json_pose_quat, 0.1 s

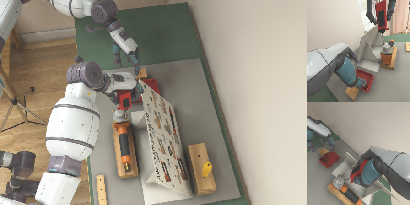R 700 131 319, 3 -3 -100, 91 42 1, 36, tips 21 28 153, 30 83 154, 6 85 154. L 690 353 191, 7 -35 -94, -84 49 -24, 48, tips 22 -11 153, 22 -104 155, 9 -54 93. Base. Camera 816 -545 1465, -1 50 -87, 100 4 2
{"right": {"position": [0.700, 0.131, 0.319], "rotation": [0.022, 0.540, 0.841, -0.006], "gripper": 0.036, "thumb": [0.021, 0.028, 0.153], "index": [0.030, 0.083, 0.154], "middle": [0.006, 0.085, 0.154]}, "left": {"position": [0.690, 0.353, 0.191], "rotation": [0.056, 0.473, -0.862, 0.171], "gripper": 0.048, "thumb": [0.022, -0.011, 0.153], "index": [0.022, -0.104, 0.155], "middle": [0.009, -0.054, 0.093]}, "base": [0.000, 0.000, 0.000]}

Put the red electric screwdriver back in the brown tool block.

{"right": {"position": [0.700, 0.131, 0.317], "gripper": 0.020, "thumb": [0.023, 0.065, 0.140], "index": [0.030, 0.059, 0.146], "middle": [0.007, 0.072, 0.149]}, "left": {"rotation": [0.055, 0.474, -0.862, 0.171], "gripper": 0.047, "middle": [0.009, -0.055, 0.092]}}
